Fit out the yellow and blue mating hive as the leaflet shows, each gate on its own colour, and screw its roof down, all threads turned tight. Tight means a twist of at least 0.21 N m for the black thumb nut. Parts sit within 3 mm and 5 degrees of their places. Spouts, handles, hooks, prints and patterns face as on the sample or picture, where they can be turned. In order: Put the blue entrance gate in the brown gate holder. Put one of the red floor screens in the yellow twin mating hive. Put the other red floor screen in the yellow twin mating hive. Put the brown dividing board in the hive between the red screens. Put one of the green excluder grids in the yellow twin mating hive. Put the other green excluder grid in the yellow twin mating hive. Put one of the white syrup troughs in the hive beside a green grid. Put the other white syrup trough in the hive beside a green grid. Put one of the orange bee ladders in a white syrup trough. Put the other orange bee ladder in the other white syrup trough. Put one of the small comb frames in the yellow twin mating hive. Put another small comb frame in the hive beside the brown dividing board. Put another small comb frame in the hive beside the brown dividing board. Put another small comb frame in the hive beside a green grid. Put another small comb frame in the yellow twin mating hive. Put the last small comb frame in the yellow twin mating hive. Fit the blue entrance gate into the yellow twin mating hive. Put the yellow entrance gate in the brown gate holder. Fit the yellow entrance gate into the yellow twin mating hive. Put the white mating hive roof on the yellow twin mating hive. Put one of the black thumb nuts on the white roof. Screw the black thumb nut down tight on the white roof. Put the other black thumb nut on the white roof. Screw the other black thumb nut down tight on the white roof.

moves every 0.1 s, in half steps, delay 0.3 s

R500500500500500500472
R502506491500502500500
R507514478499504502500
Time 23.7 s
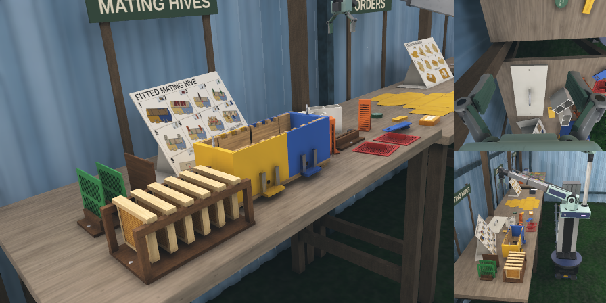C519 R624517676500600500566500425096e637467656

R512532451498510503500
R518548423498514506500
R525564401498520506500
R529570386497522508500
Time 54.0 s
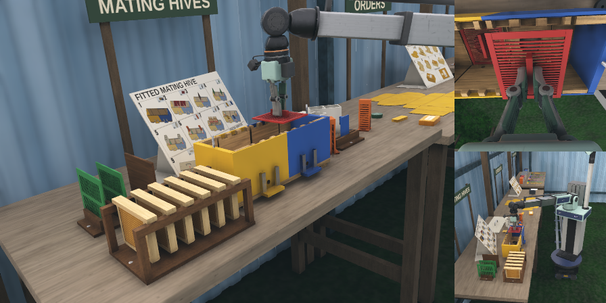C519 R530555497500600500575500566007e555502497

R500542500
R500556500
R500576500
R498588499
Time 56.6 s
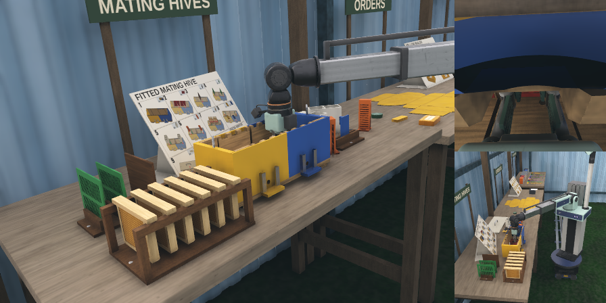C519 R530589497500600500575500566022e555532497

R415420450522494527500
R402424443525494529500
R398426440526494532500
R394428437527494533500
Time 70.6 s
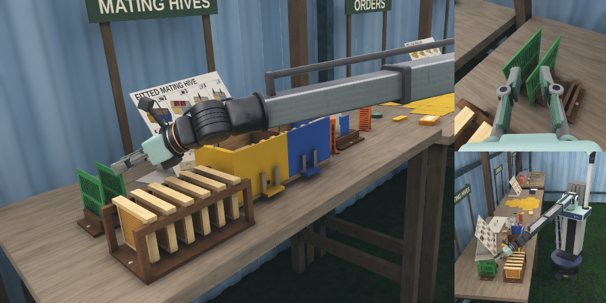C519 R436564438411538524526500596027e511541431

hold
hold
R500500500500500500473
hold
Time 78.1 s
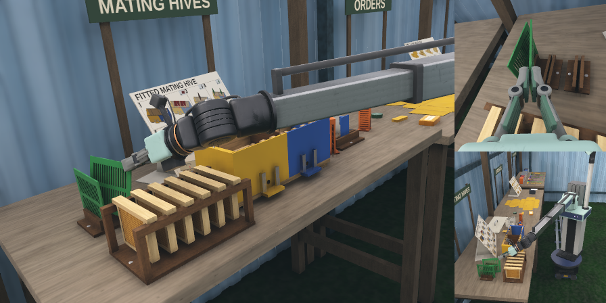C519 R442561432417540538550524583003e514537418

hold
hold
R500498510500496500500
R498500519501492498500
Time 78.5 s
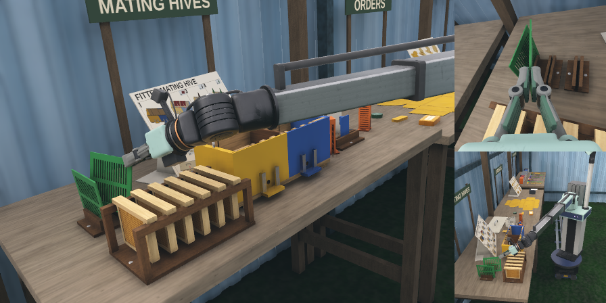C519 R443559431417540539551524583002e514536417

R497500533501486496500
R495500539502482494500
R495500546502478494500
R494500551504476495500
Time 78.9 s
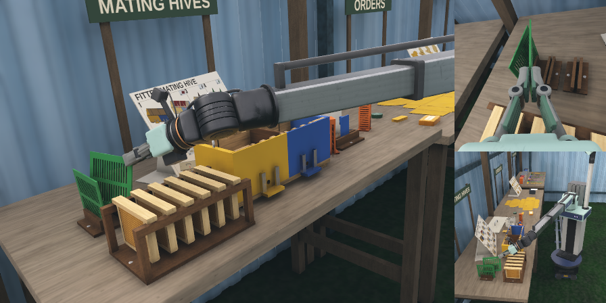C519 R443559433416540537549524584002e514535419

R494500551504476495500
R495498549504476495500
R494498551504476495500
R494498551504476498500
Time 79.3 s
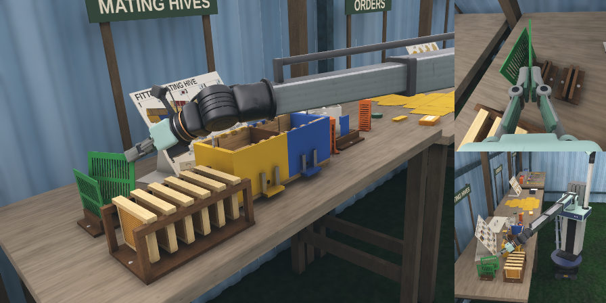C519 R442559441414543527539521590002e515534430

R494500551503476500500
R495500549504476501500
R494500548504476501500
R489500544504476501500
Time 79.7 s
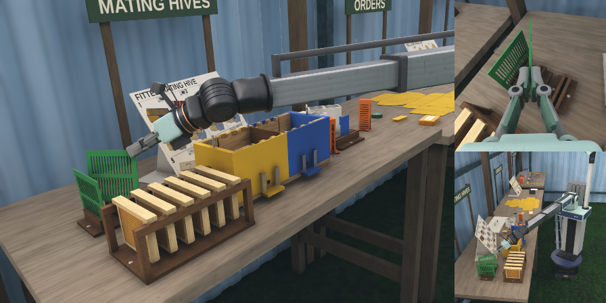C519 R441559450412544515525518595002e516533447

R479500531503478500500
R467502520503480500500
R458502509503482500500
R455504503503484500500
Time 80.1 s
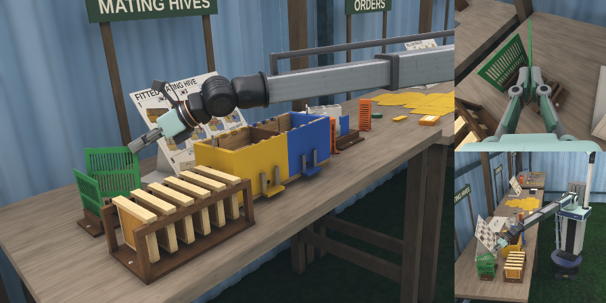C519 R440559457410544505513516598002e516534456

R462502497502488501500
R477502490502490501500
R494500485
R509500482
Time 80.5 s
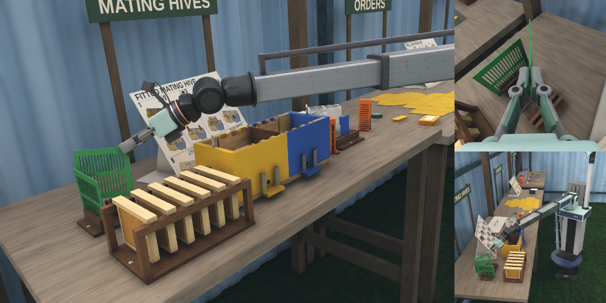C519 R432560458410544496503514599002e508534464

R517500478
R521500476
R520500477
R520500477
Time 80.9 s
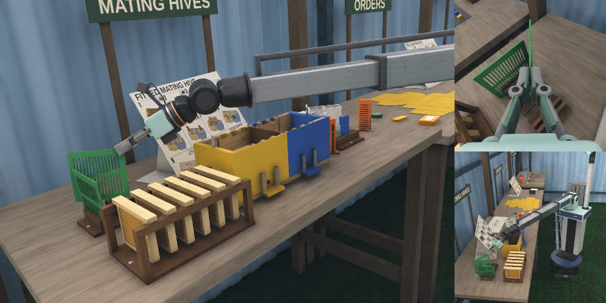C519 R432560456410544494500514599002e507534463

R520500477
R520500477
R517500478
R516500479
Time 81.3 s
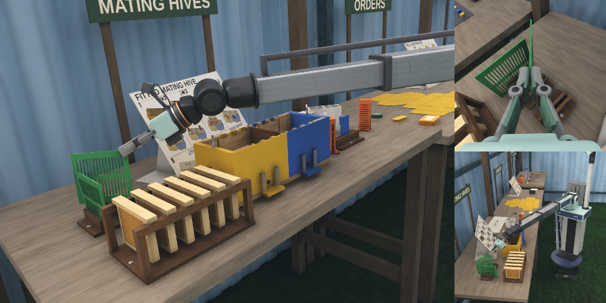C519 R435560452410544494500513599002e511534460

R511500486
hold
hold
hold
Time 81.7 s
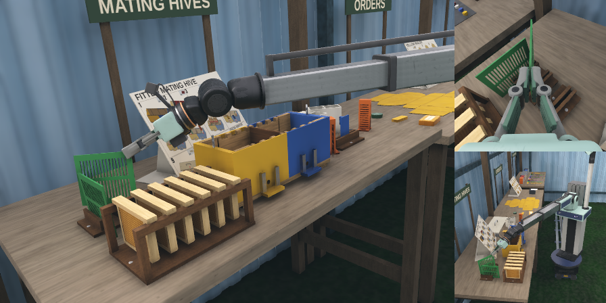C519 R438560449410544495501513599002e514534457

hold
hold
R500500500
hold
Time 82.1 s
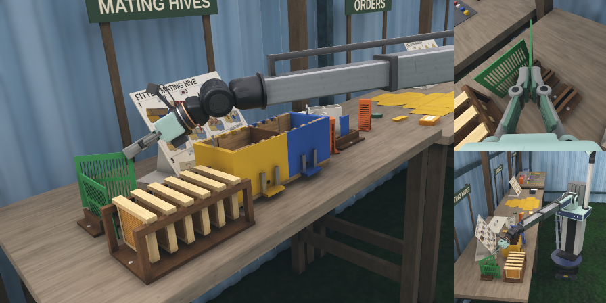C519 R439560448410544494500514599002e514534456

R504498505
R506496515
R515488519500502497500
R522476517501508496500
R535458507500514493500
R546440499502522491500
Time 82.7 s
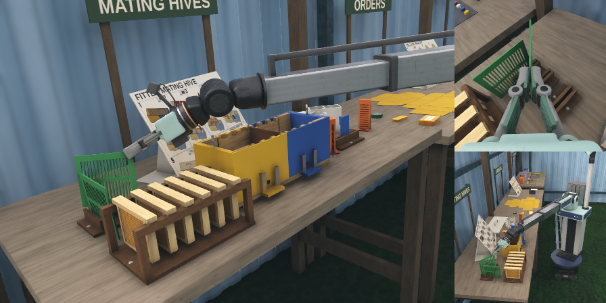C519 R439560449410544494500514599002e515534457

R555426497503528490500
R559418495503530490500
R561414496504532491500
R562416494503532492500
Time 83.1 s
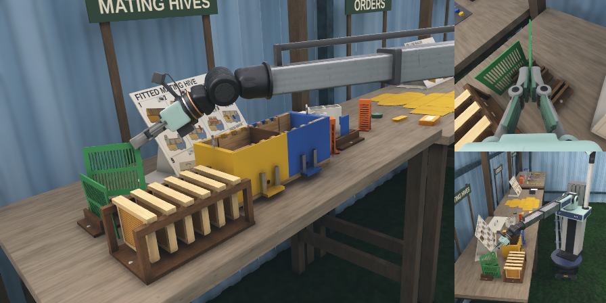C519 R444554451412547500507513599002e519527455

R562416494505532494500
R564418496506532495500
R569426495506532495500
R575436497507534498500
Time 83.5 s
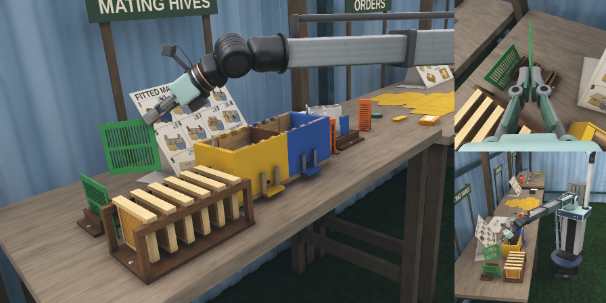C519 R455538450417552518527510596002e528509444

R581450499507534500500
R590464501507532500500
R596476503508532503500
R602484502508532503500
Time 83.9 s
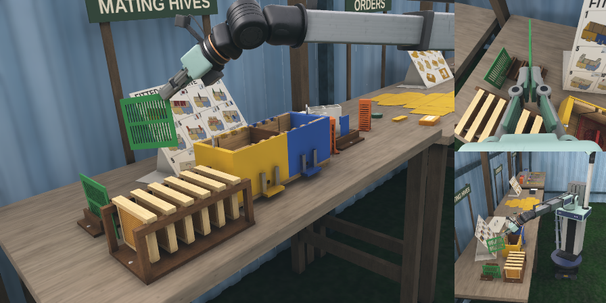C519 R465527450422553533542507590002e534500437

R602492505509532504500
R599500505511530506500
R596516510511526506500
R590536513508522506500
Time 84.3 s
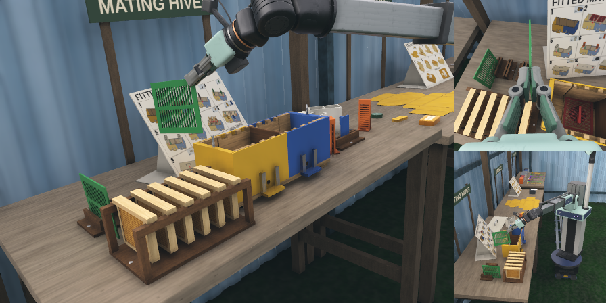C519 R481522450429551549558504581002e545497430

R576548515506516505500
R558546514503512502500
R537534511
hold
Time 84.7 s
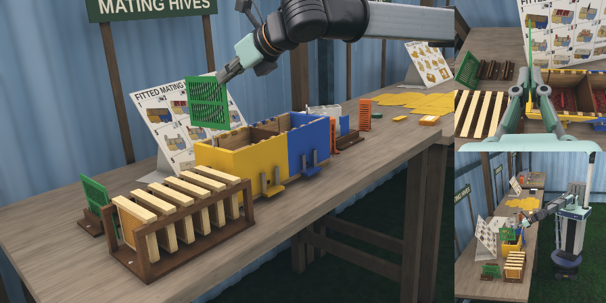C519 R497524451436545562570502571002e557502425

hold
R503500500502500501500
R500500500
hold
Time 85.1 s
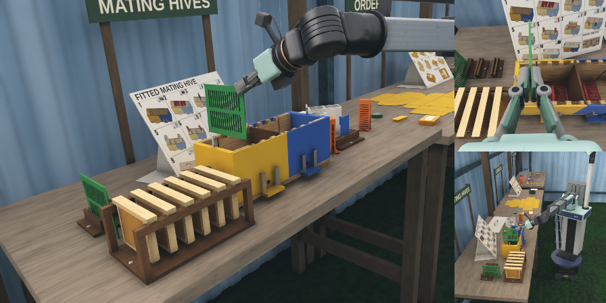C519 R505531453439544566574502568002e563508425

R500500500500500500500
hold
R500508497500502497500
R500518497
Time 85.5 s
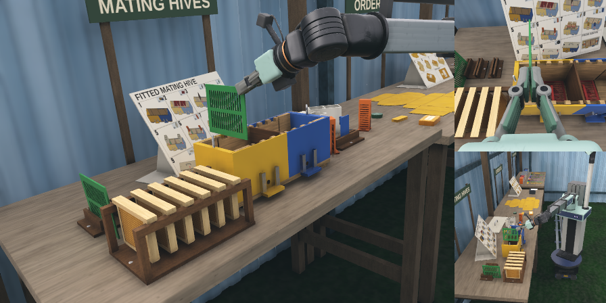C519 R505531453439543566574501568002e563509425

R500522497500502497500
R498520499501502498510
R500512500501500498508
hold
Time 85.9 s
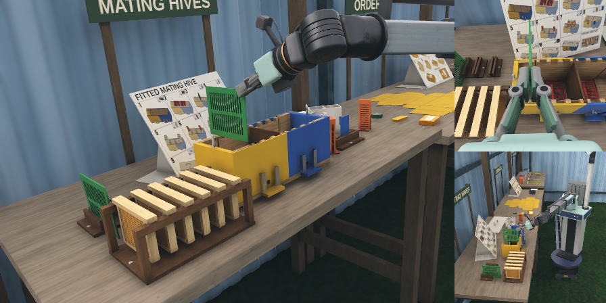C519 R505532453440544567574501567002e563509424

R500502500500500500500
R499500502
R492498507
R486498515498500499500
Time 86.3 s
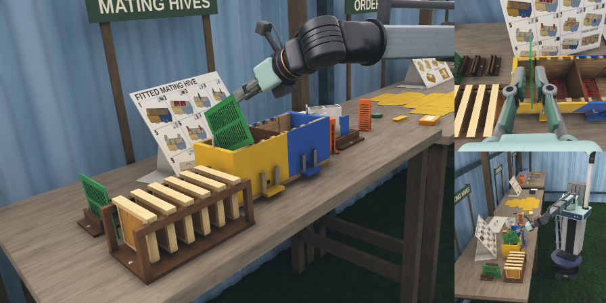C519 R505534453440544567574500567014e562511424

R478496526
R473496532
R473494532498502499500
R477496527
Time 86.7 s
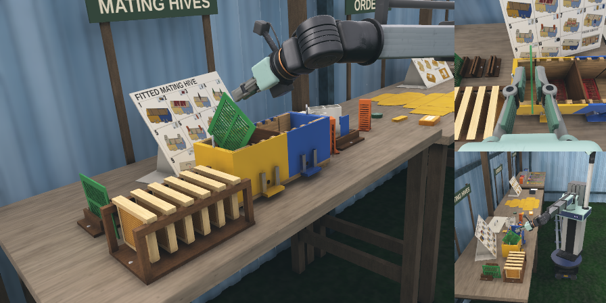C519 R504534454440544567575500567014e562511425

R485496516
hold
hold
R500500500500500500486
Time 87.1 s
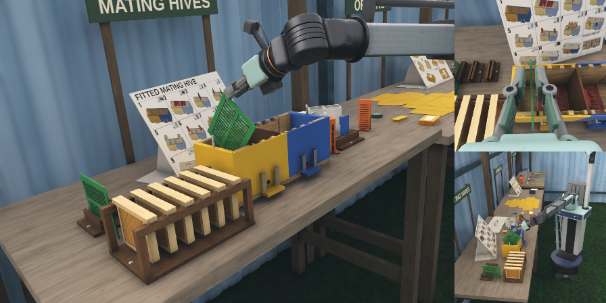C519 R499533459441545567575500566014e556510430

hold
hold
hold
hold
R500494503
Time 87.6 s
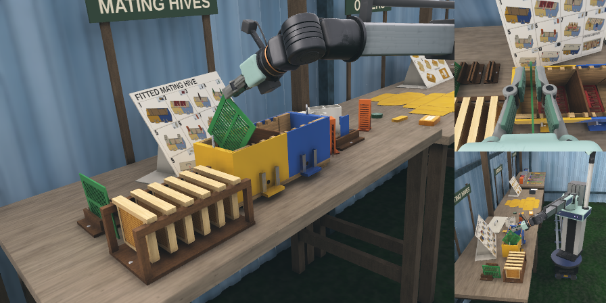C519 R499533460441545567575500566005e556510430

R504488505
R509488512
R514492515
R512496514
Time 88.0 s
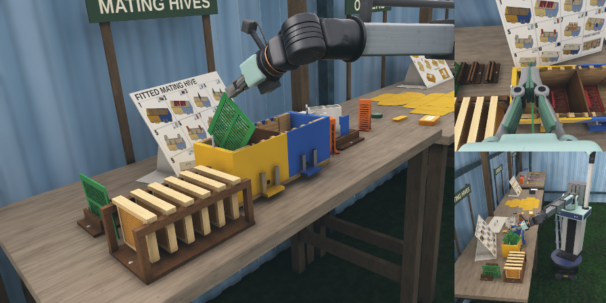C519 R499533460441545567575500566000e556509430

R507498508
hold
hold
R497500500494500495534
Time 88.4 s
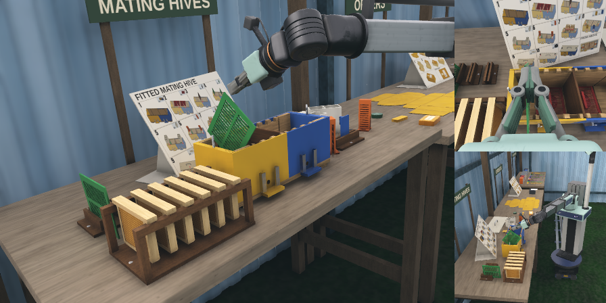C519 R501531462441545567575500566000e558508432

R492498504486498489500
R485496506474498478500
R478494509463498469500
R476492509458498463500
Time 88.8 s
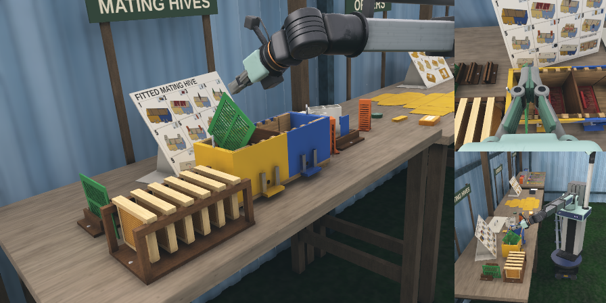C519 R501531462442547566575500566000e558508432

R474492511455498461500
R476496512455498461500
R478502513453500462500
R481512515452500461500
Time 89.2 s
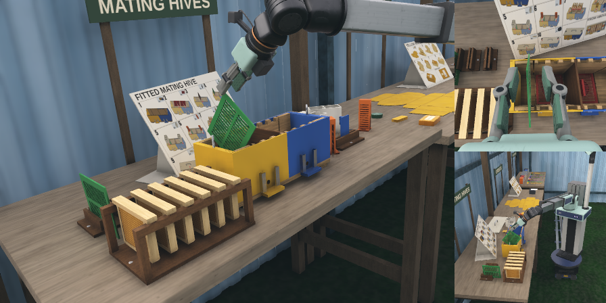C519 R497530464453572552574501567034e547494441

R482518517452498461500
R484522518452498461500
R485524516455498463500
R488520513463498469500
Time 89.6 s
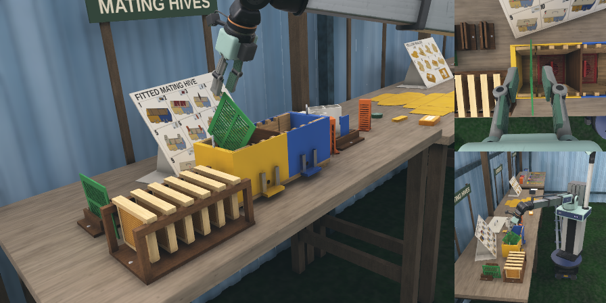C519 R494531466469589532575502566034e537486450

R490516510473500477500
R495508506484500485500
hold
R499500502497500498500
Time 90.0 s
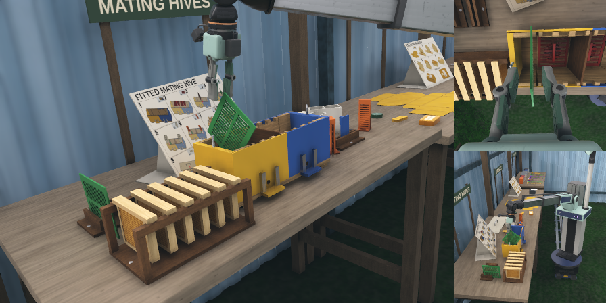C519 R491535469488599509574503567034e524484465

R500500500
hold
hold
R498508503
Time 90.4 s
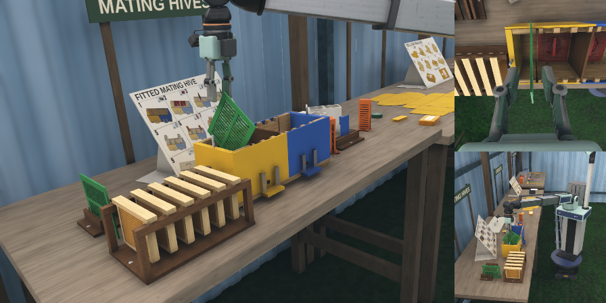C519 R491536469493600504575503567034e519484469

R495516506501500498500
R492524511
R492528511502502497500
R493528510
R495524506
hold
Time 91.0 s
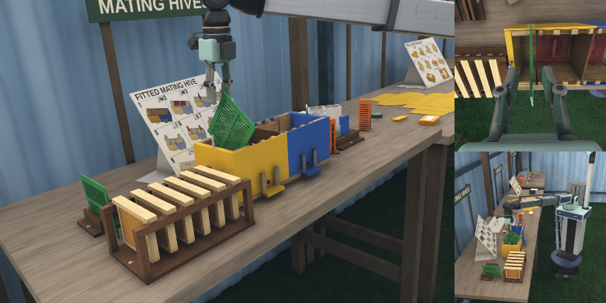C519 R490538470493600504575502567034e518487470

hold
hold
R500500500500500500466
hold
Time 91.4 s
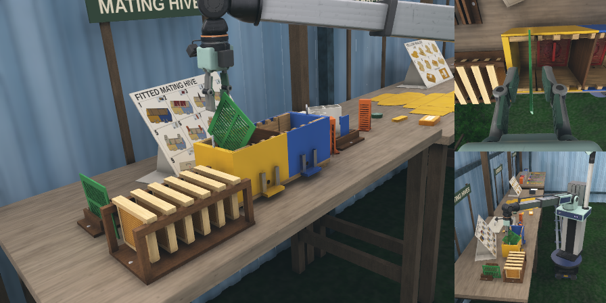C519 R489542471494600505575501566034e517489471

hold
hold
hold
hold
hold
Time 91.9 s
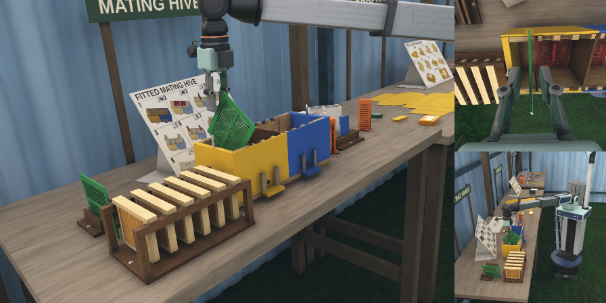C519 R489542471494600505575501566017e517489471

hold
R500490497502500501500
R500478497505500504500
R505468494514500511500
R508464489524500518500
R514460485535500529500
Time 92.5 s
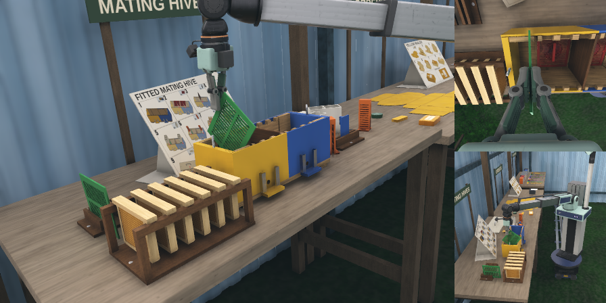C519 R489542471494600505575501566002e517489471

R515456484542500537500
R519458482545500539500
R520462480547500541500
R523474477547500541500
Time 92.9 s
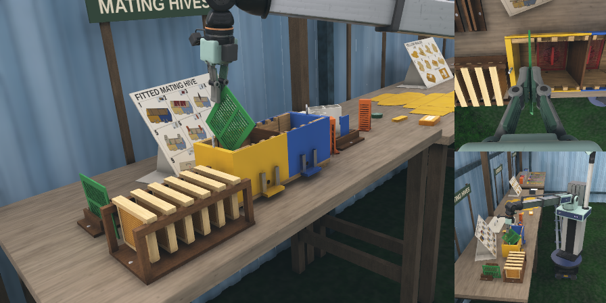C519 R490536470485598516575500566002e523486464

R527482475547500541500
R530492477545500539500
R529500482542500537500
R527508488534500531500
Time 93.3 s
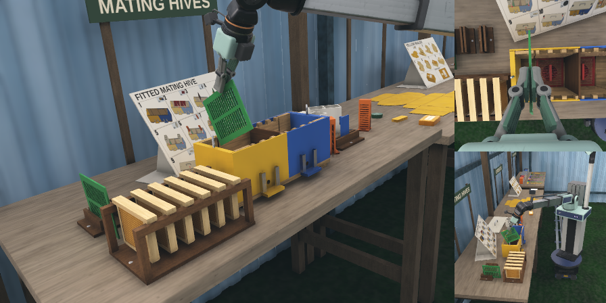C519 R493530467464584541575500566002e538487449

R523510493527500523500
R517508498
R508504499508500506500
hold
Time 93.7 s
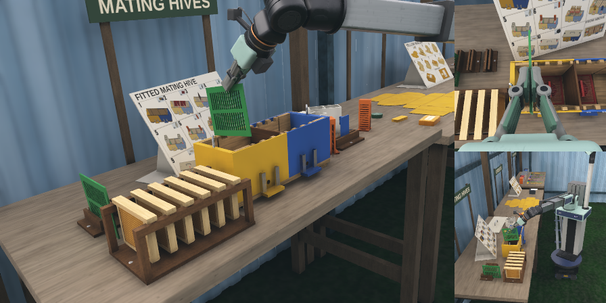C519 R498529463448562559575500566002e551498437

hold
hold
R500508500
R499516502
